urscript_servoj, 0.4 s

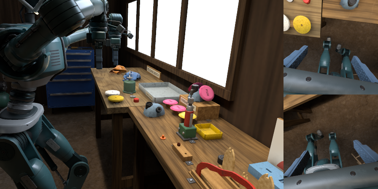R joints 125 49 -92 124 -57 97 -103, 311 -163 324, 0 0 -100, 0 -100 0, 110. L joints 106 41 -84 111 -72 101 -107, 390 142 287, 1 0 -100, 0 -100 0, 110. Torso joints 435. Base. Camera 319 -1040 466, 18 94 -29, 98 -17 4
servoj([2.1737, 0.8496, -1.5984, 2.1707, -1.0011, 1.6914, -1.7900]) # right
rq_move(0) # right
servoj([1.8548, 0.7120, -1.4625, 1.9445, -1.2614, 1.7599, -1.8675]) # left
rq_move(0) # left
set_torso([0.435])
set_base([0.000, 0.000, 0.0000])

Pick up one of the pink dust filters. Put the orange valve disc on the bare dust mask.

servoj([2.1734, 0.8481, -1.5985, 2.1693, -1.0004, 1.6916, -1.7897]) # right
servoj([1.8544, 0.7128, -1.4625, 1.9441, -1.2608, 1.7601, -1.8686]) # left
set_base([0.102, -0.016, 0.1432])
